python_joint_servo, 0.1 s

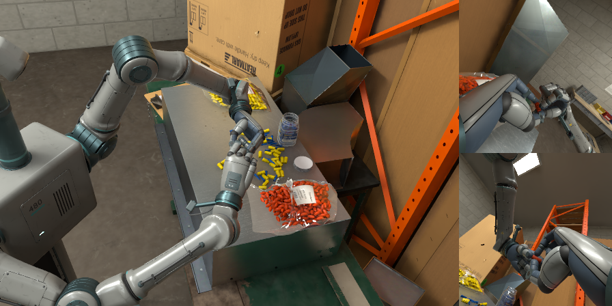R joints 62 -12 127 63 -23 -49 -69, 450 344 187, -24 93 -26, -2 26 96, 0, tips 18 35 104, 19 58 104, 7 33 73, -8 29 66, -18 31 58. L joints 157 8 -54 108 -139 123 89, 450 342 191, 5 -97 -25, -100 -6 5, 1, tips 15 -32 122, 16 -64 123, 7 -32 71, -8 -29 65, -17 -31 58. Torso joints 770. Camera 769 -343 873, -34 66 -67, 87 49 5
right.servo_j([1.086, -0.217, 2.214, 1.106, -0.402, -0.852, -1.197])
right.gripper.move(0.000)
right.move_thumb(0.018, 0.035, 0.104)
right.move_index(0.019, 0.058, 0.104)
right.move_middle(0.007, 0.033, 0.073)
right.move_ring(-0.008, 0.029, 0.066)
right.move_little(-0.018, 0.031, 0.058)
left.servo_j([2.738, 0.134, -0.936, 1.878, -2.433, 2.152, 1.560])
left.gripper.move(0.001)
left.move_thumb(0.015, -0.032, 0.122)
left.move_index(0.016, -0.064, 0.123)
left.move_middle(0.007, -0.032, 0.071)
left.move_ring(-0.008, -0.029, 0.065)
left.move_little(-0.017, -0.031, 0.058)
torso.move(0.770)

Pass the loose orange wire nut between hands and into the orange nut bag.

right.servo_j([1.088, -0.189, 2.215, 1.133, -0.395, -0.853, -1.183])
right.gripper.move(0.017)
right.move_thumb(0.016, 0.022, 0.106)
right.move_index(0.016, 0.077, 0.106)
right.move_middle(0.007, 0.034, 0.079)
right.move_ring(-0.008, 0.029, 0.069)
right.move_little(-0.017, 0.031, 0.064)
left.servo_j([2.737, 0.138, -0.949, 1.863, -2.433, 2.149, 1.558])
left.gripper.move(0.000)
left.move_thumb(0.015, -0.041, 0.119)
left.move_index(0.016, -0.058, 0.122)
left.move_ring(-0.008, -0.029, 0.064)
